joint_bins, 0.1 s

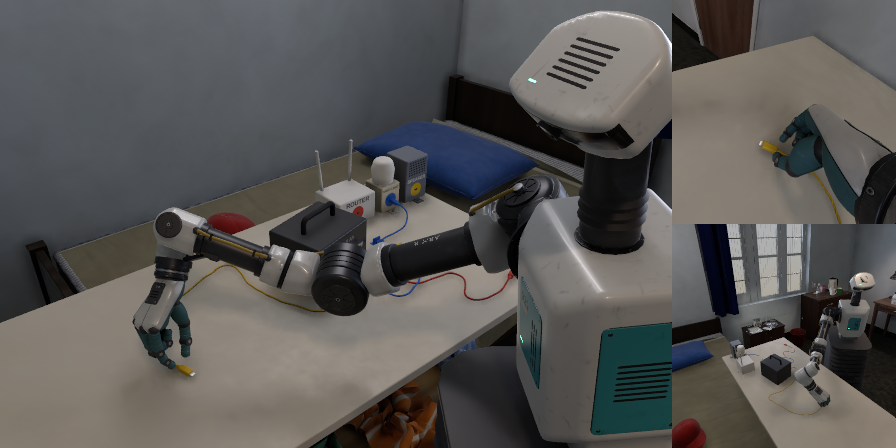R joints 61 15 55 50 -102 -50, 618 -245 31, -23 15 -96, 54 84 0, 8, tips 15 30 124, 15 64 125, 6 43 74, -10 40 66, -21 39 59. Torso joints 244. Base. Camera 324 542 767, 1 -86 -51, -100 -1 -1

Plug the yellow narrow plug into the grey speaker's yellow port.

125 128 131 128 129 128 33 128 128 128 128 128 128 128 128 128 128 128 128 128 128 128 128 128 128 128
